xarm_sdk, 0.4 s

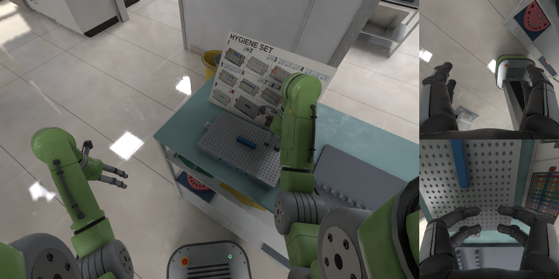R 466 -282 940, 0 -1 -100, 79 -62 1, 27, tips 18 -21 131, 18 22 131, -18 22 131, -18 -22 131. L 381 334 904, 0 0 -100, 0 -100 0, 126, tips 18 74 147, 18 -74 147, -18 -74 147, -18 74 147. Base. Head -6 57. Camera 101 -7 1559, 54 -5 -84, -10 -100 0
right.set_servo_cartesian([465.8, -282.4, 940.0, 179.4, 0.4, 51.8])
right.set_gripper_position(182)
right.move_thumb(18.1, -21.4, 131.0)
right.move_index(18.4, 21.7, 131.0)
right.move_middle(-18.4, 21.7, 130.9)
right.move_ring(-18.4, -22.0, 131.0)
left.set_servo_cartesian([380.7, 334.4, 903.6, 180.0, 0.1, 0.0])
left.set_gripper_position(850)
left.move_thumb(18.4, 74.0, 146.6)
left.move_index(18.4, -74.1, 146.5)
left.move_middle(-18.4, -74.1, 146.5)
left.move_ring(-18.4, 74.1, 146.5)
base.move(0.0, 0.0, 0.0)
head.move(-5.6, 57.3)

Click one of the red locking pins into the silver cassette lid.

right.set_servo_cartesian([438.0, -395.4, 939.4, 179.5, 2.1, 51.6])
right.set_gripper_position(184)
right.move_thumb(18.1, -21.5, 131.0)
right.move_index(18.4, 21.0, 130.8)
right.move_middle(-18.4, 21.9, 130.9)
right.move_ring(-18.4, -22.2, 130.9)
left.set_servo_cartesian([380.8, 334.4, 903.6, 180.0, 0.1, 0.0])
base.move(0.1, 0.0, 0.0)
